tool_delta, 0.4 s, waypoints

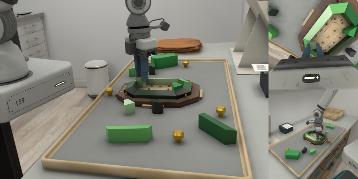R 6 276 845, 0 100 0, 51 0 -86, 21. Camera 340, -2 35 93, 100 7 0

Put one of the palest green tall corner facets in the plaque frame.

R500500501500500500515
